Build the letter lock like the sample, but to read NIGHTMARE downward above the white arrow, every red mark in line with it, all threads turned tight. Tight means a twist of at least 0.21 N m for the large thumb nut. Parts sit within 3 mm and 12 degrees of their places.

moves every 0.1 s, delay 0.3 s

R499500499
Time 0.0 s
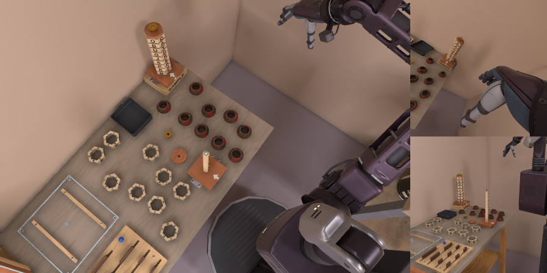C571 R562652375500600500433500575081t513490603i518589604m503590605r489590602l476588586e629628319

hold
Ri501500500r500491501l500498501
Rm501500500r500464495l502480506
Ri502500500m502500500r502447473l505455497
Rr502458456l506449473
Rr502481463l503469461
Rl501491472
Rl500500487
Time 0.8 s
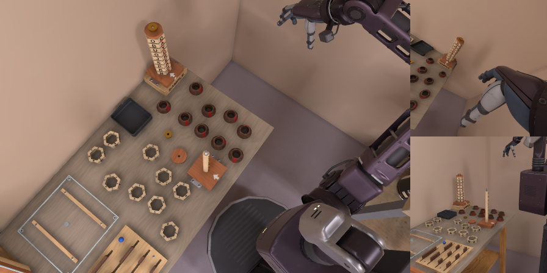C571 R562652375500600500433500575081t513490603i519589604m505590605r490542586l480552589e629628319

Rr500501496l501500495
R500499500r500501497
R504499501500501501500
R510499504499502503500
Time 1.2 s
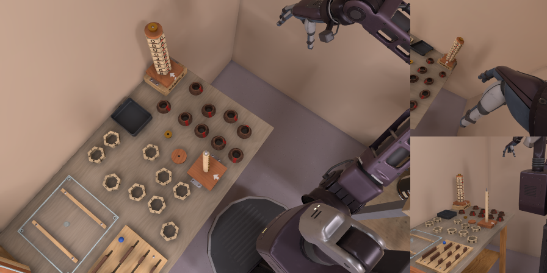C571 R562652375500600500433500575081t513489603i520589604m505590605r491533558l482532552e629628319

R517500507499504505500
R525501510498505507500e518513498
R531503512497506509500e522517497
R535506513497506511500e525523498
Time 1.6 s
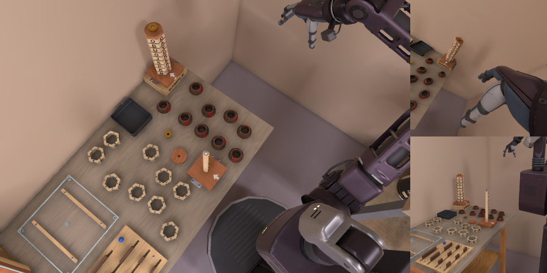C571 R565651376497600499435499576081t513489603i520589604m505590605r492534556l482532550e632631320

R537511515496506513500e527530500
R537517516494506514500e526535502
R535523517493505516500e524540505
R528529517492503516500e520545509
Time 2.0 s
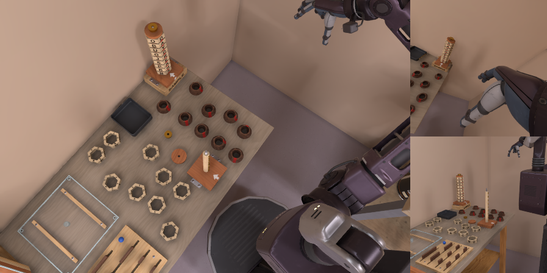C571 R577653381484599496441493581081t513489603i520589604m505590605r492534556l482532550e641639319

R519535517492501517500e515549513
R506539516491499516500e508550516
R492541516491496516500e500551520
R477540515492493515500e490547527
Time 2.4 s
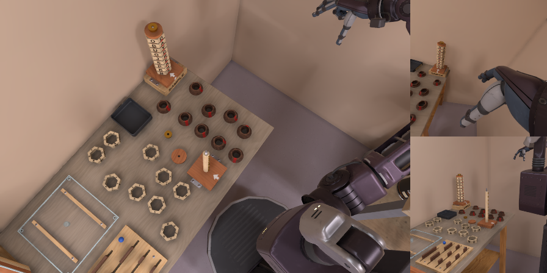C571 R590663388462592488448489585081t513489603i520589604m505590605r492534556l482532550e649656322

R462536512493490514500e482543530
R447530508494487512500e472539533
R436521503496485510500
R427511498498483507500e454527536
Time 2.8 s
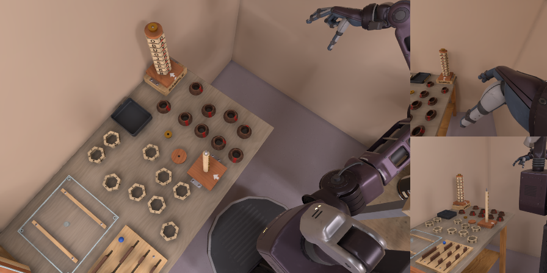C571 R585678394444579475445487583081t513489603i520589604m505590605r492534556l482532550e647675331

R422502492500482504500e452507533
R419493485501481502500
R423489478502482500500
R429489473501482497500
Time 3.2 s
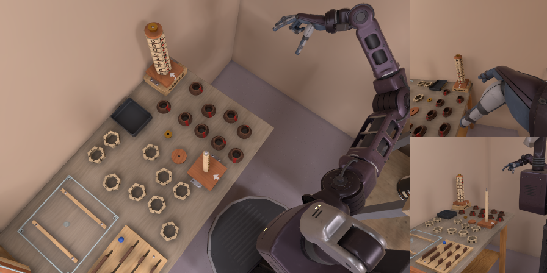C571 R560685394442570459431484570081t513489603i520589604m505590605r492534556l482532550e630685345

R440488472501484495500
R449488472501486494500
R459489474501489493500
R468489477502491493500
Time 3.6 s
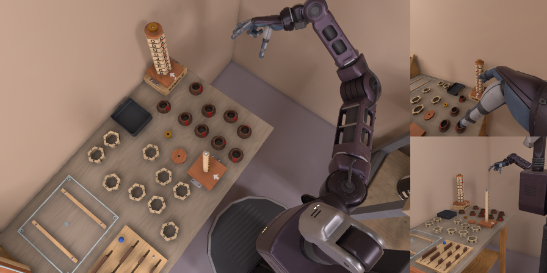C571 R531682386455572447415484550081t513489603i520589604m505590605r492534556l482532550e607684354

R475489480502493493500e484465499
R480489483503495493500e502422488
R486488487503497494500e502425486
R490488492504499494500e494444487
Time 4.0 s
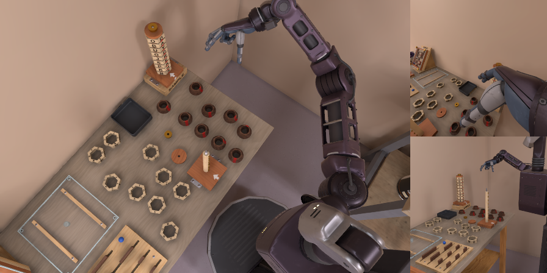C571 R516678377471576442407492536081t513489603i520589604m505590605r492534556l482532550e594677356

R493489496504500495500e491465490
R495493496e493483495
R497497496501500498500
R499498497
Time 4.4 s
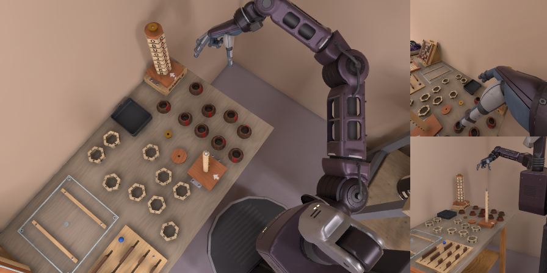C571 R510674372480580444405498531081t513489603i520589604m505590605r492534556l482532550e592656351

hold
hold
hold
hold
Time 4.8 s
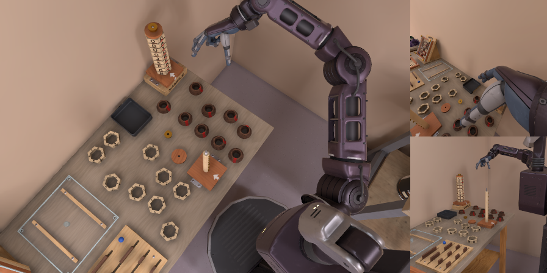C571 R509673371482582445405500531081t513489603i520589604m505590605r492534556l482532550e591653351

R500499497
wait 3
R491509488503505499500t500505501i500493501m500494500
R482519477506510497500t500512501i500485501m500488500
R474527467509514496500t500513501m500488500
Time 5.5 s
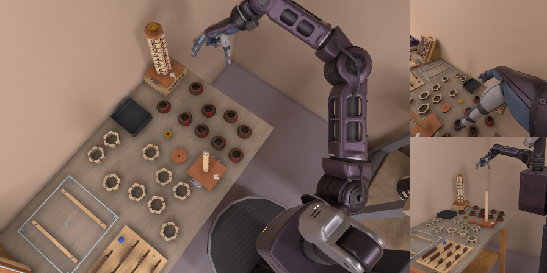C571 R509672371482582445405500531081t513489603i520589604m505590605r492534556l482532550e592653351

R471530463510516496500t500512500i500496500m500489500e501478490
R470533461510518495500t500510500i500497500m500495500r500500499l500500499e490471486
R471534460509518495500t500503500i500497500m500496500r501500500e478471485
R471535460509518494500t500511499i500494500m500495499r500500499e467475485
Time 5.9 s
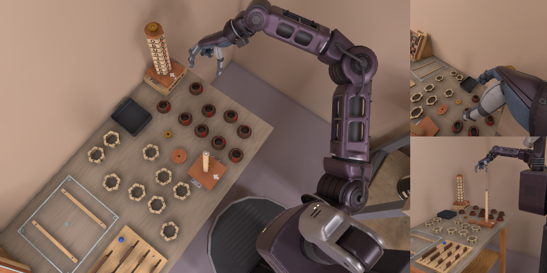C571 R502680363479587455410501544062t513502605i520575605m505578605r492534556l482532550e594649349

R472535461508517494500t500499500i500499500m500498500r500500501e458481485
R472537461508517493500l500500501e451492487
R472537461508518493500i500501500e445501487
R474538462508518492500m500501500e439503481
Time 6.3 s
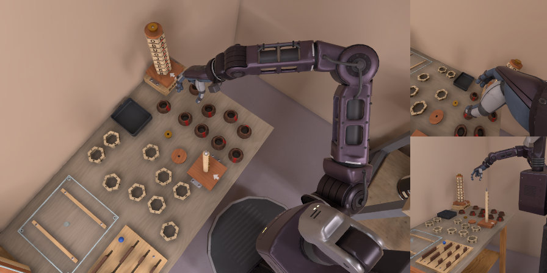C571 R491694348477593472423501564047t513512604i520571605m505571605r492534555l482532550e583639343

R477539462507517492500e439509479
R481542462507515491500r500500499e442523484
R485544463506514491500e445532485
R491545466505513491500
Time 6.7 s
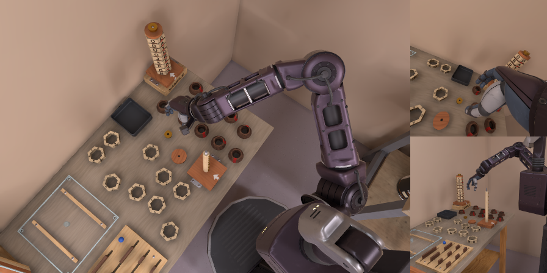C571 R481709334483598486440500580052t513507605i520572605m505572605r492534556l482532550e560640336

R495544468505512492500
R499538472504509493500e466530482
R501529478503506494500e477533492
R502517488e489524499
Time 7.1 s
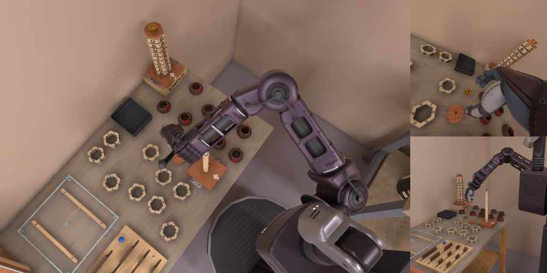C571 R476727321493600496456501590053t513507605i520572605m505572605r492534555l482532550e539652329

R501507496501502499500
hold
R500499499500500500500
hold
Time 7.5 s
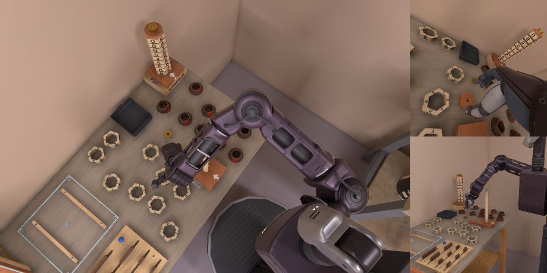C571 R476737314500600500462500593053t513507605i520572605m505572605r492534555l482532550e533661327

hold
R497487507499495502500e509490506
R494475514498490505500e519481512
R494467521496485507500e530478520
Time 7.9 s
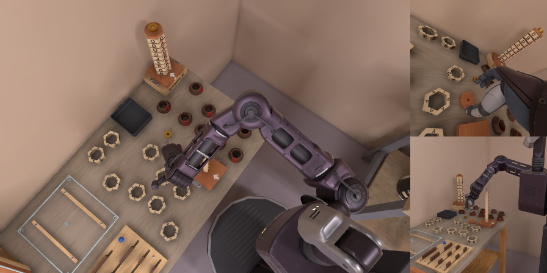C571 R476737314500600500463500593053t513507605i520572605m505572605r492534555l482532550e533661327

R498469521495483508500
R502475521495482508500
R506482519495481508500
R511490517494482507500
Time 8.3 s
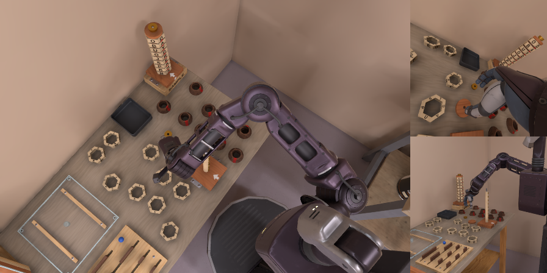C571 R473728320494600496450500587053t513507605i520572605m505572605r492534555l482532550e543654333

R515495515493482507500
R519502514493482506500e541508523
R523507512493481506500
R526511511493481505500
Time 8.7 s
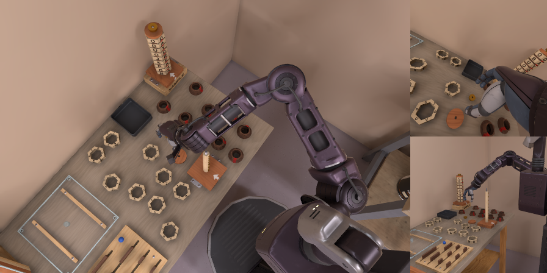C571 R476722327486598486430500571053t513507605i520572605m505572605r492534555l482532550e559655344

R528515510493481504500
R529518509492482503500
R530521507492482503500e534522511
R532523507492482503500e538536512
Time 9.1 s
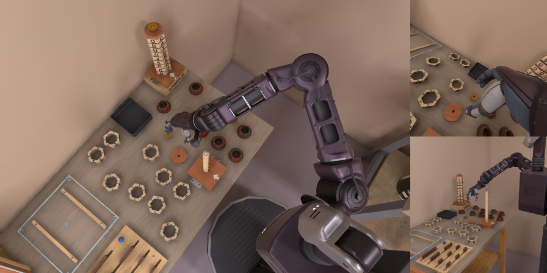C571 R485725332484595472414500551053t513507605i520572605m505572605r492534555l482532550e575659351

R533525507492481503500
R534527507492481502500
R535529506492480502500
R534530505492481501500
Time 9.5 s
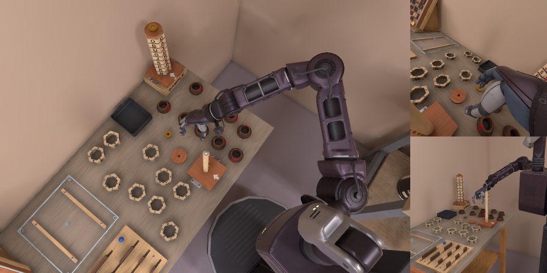C571 R498733335488590459404500529053t513507605i520572605m505572605r492534555l482532550e589672355

R533531504492482501500
R525530502494486500500
R518527501496490500500
R508517500498495500500
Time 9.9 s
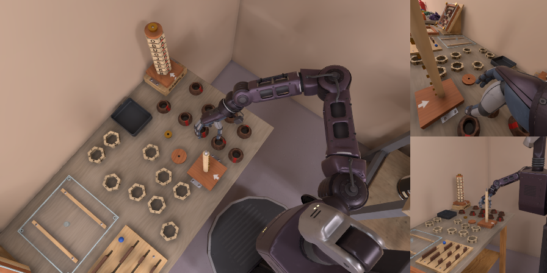C571 R512744337498585447400500504053t513507605i520572605m505572605r492534555l482532550e599689355

R503507499
hold
hold
hold
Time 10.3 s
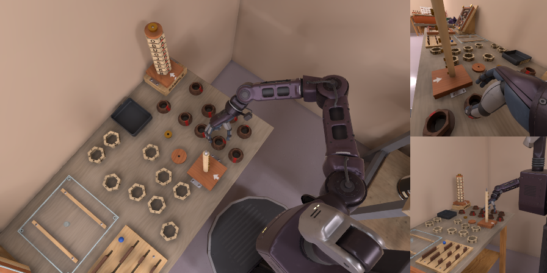C571 R518753338504582442400500493053t513507605i520572605m505572605r492534555l482532550e600695354

R500510501
R500519502500501500500t500505500i500496500m500495500
R500521502e495508499
R500515500i500496500e497506499
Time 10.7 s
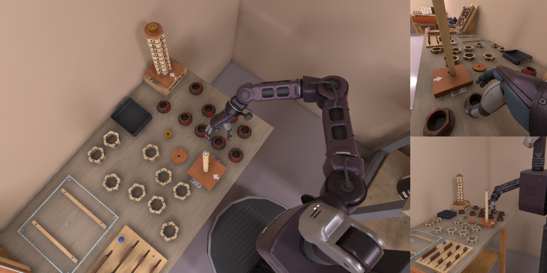C571 R518753338504582442400500493053t513507605i520572605m505572605r492534555l482532550e600695354

R500507499501500500500t500505500m500498500l500500499e498502500
Rt500499500i500499500m500499500
Rt500506499i500497499m500496499
Rt500504500i500495500m500495500
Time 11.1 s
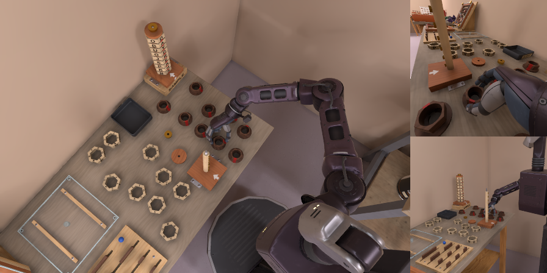C571 R518761338504581442400500493044t513512605i520568605m505568605r492534555l482532550e598698354

Rt500504500i500495500m500495500
Rt500502500i500499500m500499500
Rt501510498i500497499m500497499r500500499
Rt501517496i499494499m500494498r500500497l501500498
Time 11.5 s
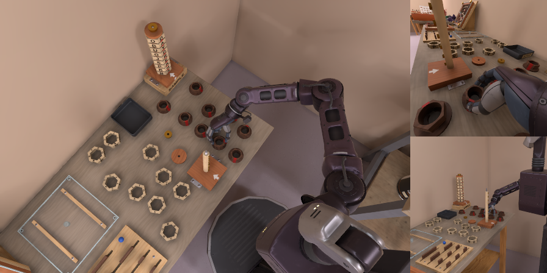C571 R518761339504582443400500494037t513514605i520564605m505564605r492534555l482532550e598699354

Rt501518496i499492499m500492498
R499497499t501518497i499490499m500491498l501501498
R499482499t501517496r500500498l501500498
R499465498500502500500r500500498l500500498
R497449496500505500500r500500498l500500498
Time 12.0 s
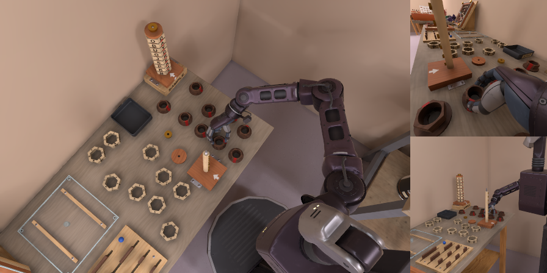C571 R518761339504582443400500494035t513517604i520565605m505564605r492534553l482532548e598699354

R495442494500509500500e515467502
R493439492500512500500r500500498l500501498e514464501
R493439490500514500500
R493441488500515500500
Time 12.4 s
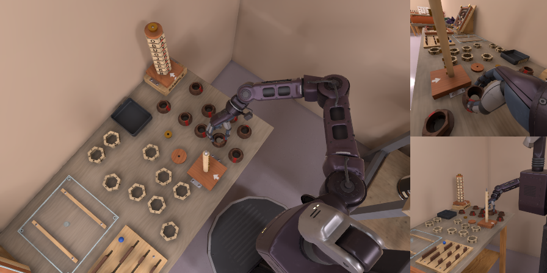C571 R517747338501582443400500498035t513516604i520564605m505564605r492533550l482533545e603689355

R493440486499516500500r500501499l500501499
R492441484499516500500e509464495
R492442481499517500500e505460493
R492444477500518500500
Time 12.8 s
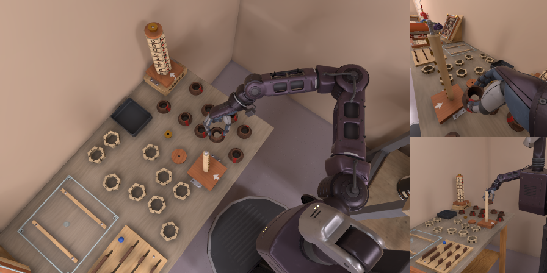C571 R514723335490582444401500517035t513516604i520564605m505564605r492533549l482534544e608676354

R492448471499518500500r499501499l500501499
R491454464499519500500
R490466459499519500500
R491485463499515500500
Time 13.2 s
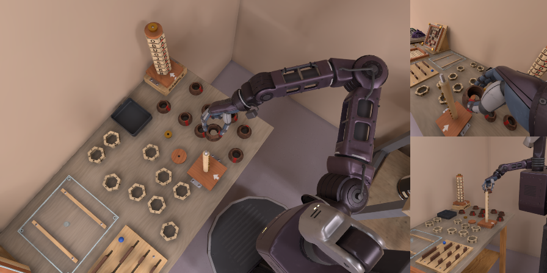C571 R511701327477582448408499539035t513516604i520564605m505564605r492534548l482535543e609660351

R493503473499510500500
R496508486e488492498
R498505494499502500500e494496498
hold
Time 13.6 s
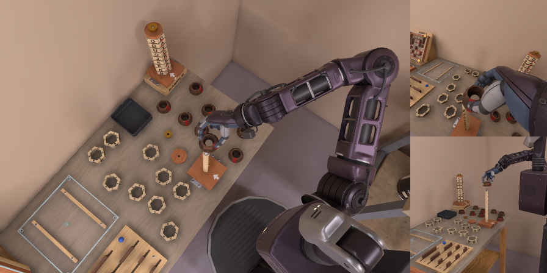C571 R508690315467582453418499557035t513516604i520564605m505564605r491535547l482535542e604649348

hold
hold
R499506499
R499513499499500500500
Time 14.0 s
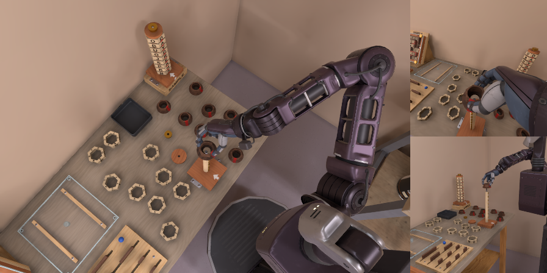C571 R507692311465582454420500561035t513516604i520564605m505564605r491535547l482535542e601647347

R499516498
R499515498499500500500
R499513498
R499512499
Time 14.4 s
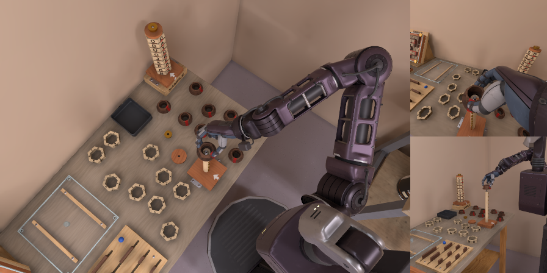C571 R506696311465581453420501561035t513516604i520564605m505564605r491535547l482535542e600650348

hold
R500504499
hold
hold
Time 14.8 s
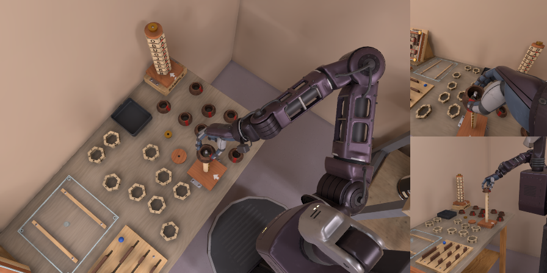C571 R506700311465581453420501561035t513517604i520564605m505564605r491535547l482535542e598653350

hold
R500521499
R500543499
R500558499e487541513
R500559499
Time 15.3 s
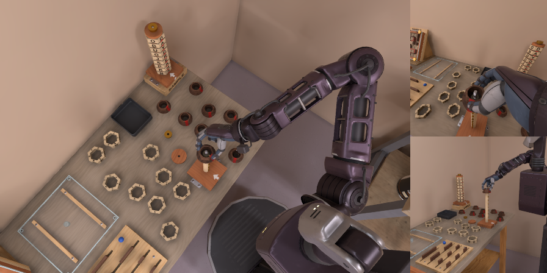C571 R506701311465581453420501561035t513517604i520564605m505564605r491535547l482535542e598654351

R500560498
R500560499
R500558499t503517496m499490497r500501500
R500554499e494542499
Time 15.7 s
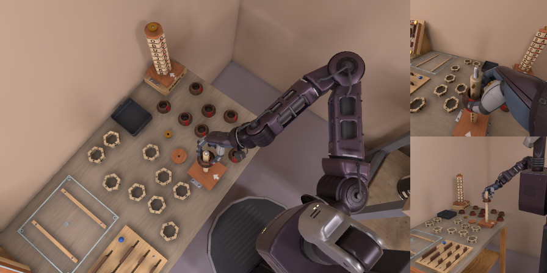C571 R506723311465581453420501560035t513517604i520564605m506564605r491535547l482535542e593672355

R500545499
R500537499
R500527499
R500520499
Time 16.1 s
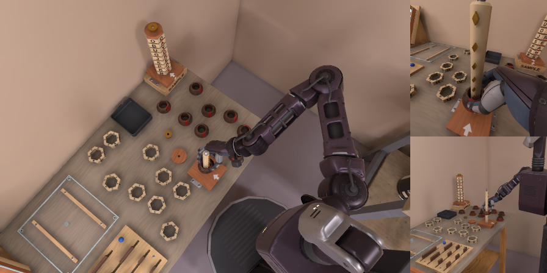C571 R506745311465581453420501560035t514517604i520564605m505564605r491536547l482536542e591689356

R500511499
R500504499t500517496
hold
hold
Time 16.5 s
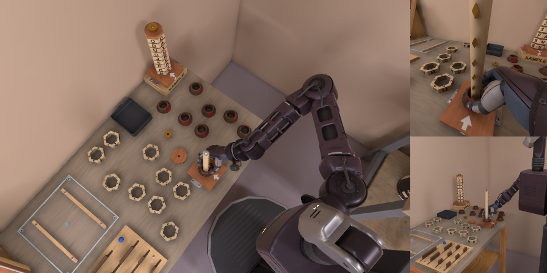C571 R506755311465581453420501560035t514516604i520564605m505564605r491536547l482536542e591696355

R500500499t501509499i500495499m500495499
Rt501500500i500500501m500499500
Rt501498500i500502500m500502500
R500500499t501496500i500504500m500504500
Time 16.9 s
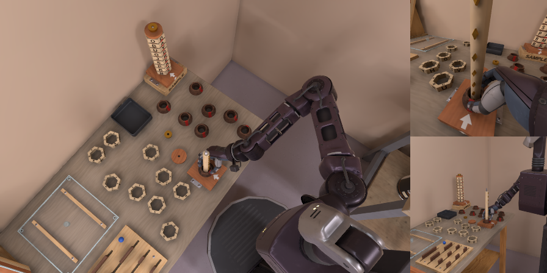C571 R506756311465581453420501561035t513517604i520564605m505564605r491536547l482536542e591696355

Rt500493500i500506499m500506500r500500501l500499501
Rr500499504l501497503
Ri500502500m500502500r500499503l500499503
Rt499499500r500499505l500500504
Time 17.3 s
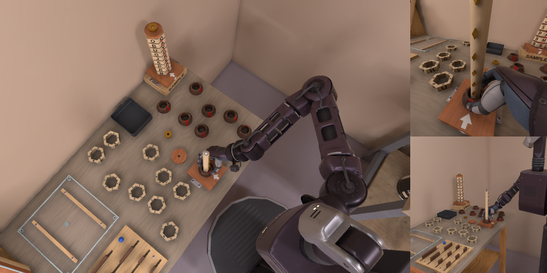C571 R506756311465581453420501561042t514513604i520568606m505567605r491536547l482535542e591696354

R503495504i500499500r500500503l500500504
R509487513r500500503
R505481523l501499502e516475503
R492480529501499501500r500500501e503470503
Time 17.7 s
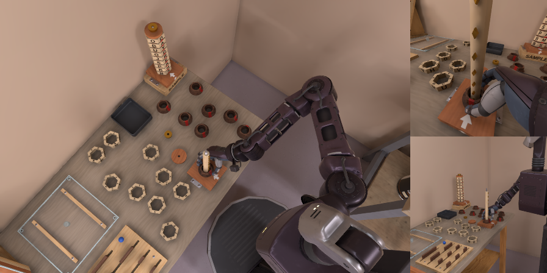C571 R506756311465581453420501561050t513508604i520571605m505571605r492535552l482534547e592696355

R475484532501498500500t500492500i500509500m500508500r500500501
R465489533500497500500l500500501
R462494532500496500500i500506500r500499501
R466497530500496500500
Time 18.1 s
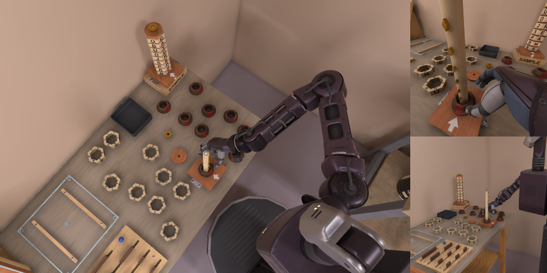C571 R506749320465581453420500560050t512508604i520570605m505571605r492535554l482533549e593685356

R471497526501497500500
R477497521500498500500
R484498514
R492499507501499500500
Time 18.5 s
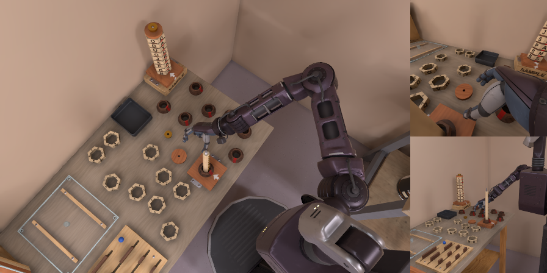C571 R493747333468581451417501556065t512500605i520578605m505578605r492534555l482533550e581677355

hold
hold
hold
B500500501
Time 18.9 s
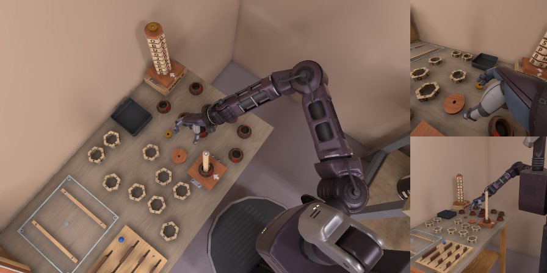C571 R487747338469581451416500554065t512500604i520578605m505578605r492534555l482533550e576674354

B502498508
B507494522
B512490539
B517487554
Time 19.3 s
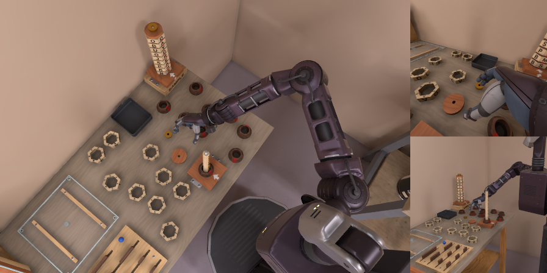C571 R487746338469581451415500553066t512500604i520578605m505578605r492534555l482533550e575674355

B520485565
B522483572
B523483574
B523483573
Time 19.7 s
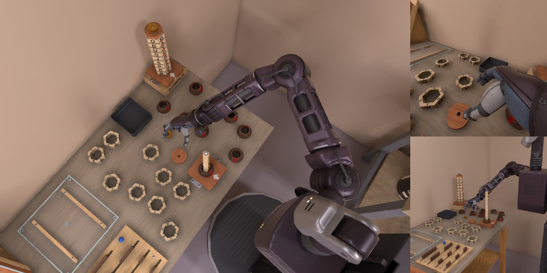C571 R476746334475581447410500543066t512500604i520578605m505578605r492534555l482533550e564674359

B521485567
B517486558
B513489545
B509493531
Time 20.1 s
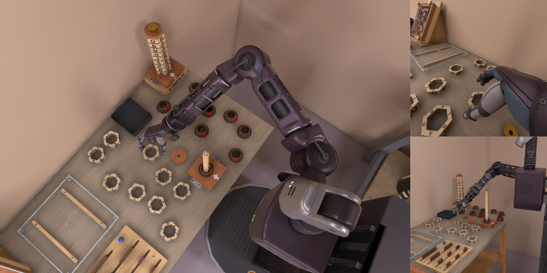C571 R454747322488581443402500521066t512500604i520578605m505578605r492534555l482533550e532674368

B505497515
hold
hold
hold
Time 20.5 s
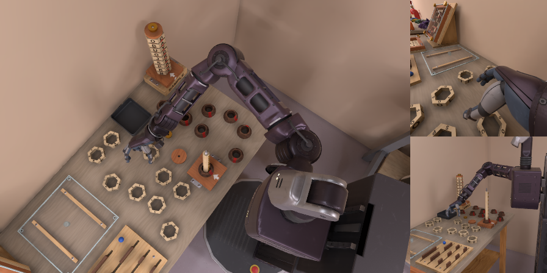C571 R446747316493581442401500512066t512500604i520578605m505578605r492534555l482533550e519674368

hold
hold
hold
hold
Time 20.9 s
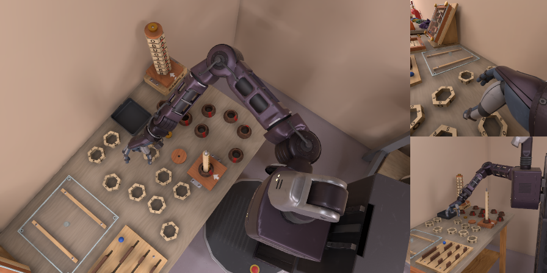C571 R446747316493581442401500512066t512500604i520578605m505578605r492534555l482533550e519674368

R489500501500505500500
R477500504500510500500
R465501507500515500500
R460502508501517500500
R458502508501519500500
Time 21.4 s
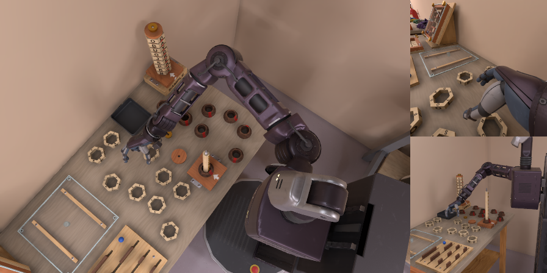C571 R442747317490581442402500518066t512500604i520578605m505578605r492534555l482533550e517675367

R457502508501519500500
R456503509500520500500e475510474
R456503509500519500500
R458505508501518501500
